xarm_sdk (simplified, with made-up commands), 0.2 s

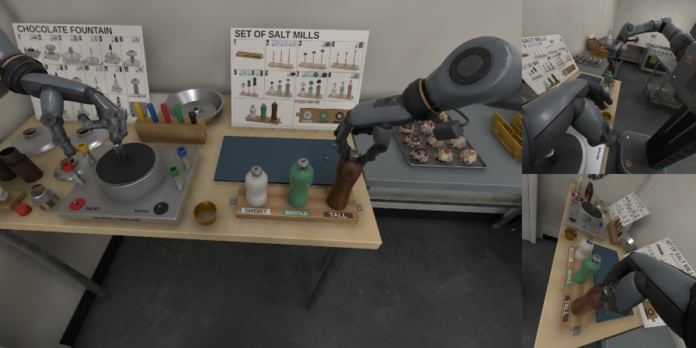R 486 -189 1051, 0 1 -100, 57 82 1, 21, tips 17 28 123, 25 65 125, 6 65 124, -14 43 56. L 454 293 1113, -64 -32 -70, -44 90 0, 56, tips 16 -10 124, 27 -83 125, 6 -83 124, -13 -40 67. Base. Head 0 49. Camera 128 0 1396, 66 0 -75, 0 -100 0
right.set_servo_cartesian([485.9, -189.5, 1051.2, 179.5, 0.0, 145.1])
right.set_gripper_position(184)
right.move_thumb(16.7, 27.5, 123.4)
right.move_index(25.1, 64.6, 124.9)
right.move_middle(5.6, 65.0, 124.2)
right.move_ring(-13.6, 42.9, 56.3)
left.set_servo_cartesian([454.3, 292.8, 1112.5, -179.6, -45.8, -154.5])
left.set_gripper_position(497)
left.move_thumb(16.5, -10.2, 123.8)
left.move_index(26.8, -83.0, 124.8)
left.move_middle(5.6, -82.8, 124.4)
left.move_ring(-13.1, -40.2, 66.5)
base.move(0.0, 0.0, 0.0)
head.move(-0.1, 48.7)

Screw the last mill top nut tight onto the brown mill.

right.set_servo_cartesian([486.7, -190.2, 1050.8, 180.0, 0.2, 162.6])
right.set_gripper_position(230)
right.move_thumb(16.7, 24.4, 123.4)
right.move_index(25.6, 69.1, 124.9)
right.move_middle(5.6, 68.4, 124.2)
right.move_ring(-13.5, 42.5, 57.8)
left.set_servo_cartesian([454.6, 292.6, 1112.6, -179.6, -45.8, -154.5])
left.set_gripper_position(495)
left.move_thumb(16.6, -9.5, 123.9)
left.move_index(27.3, -83.1, 124.8)
left.move_middle(5.6, -82.9, 124.5)
left.move_ring(-13.3, -40.1, 66.6)
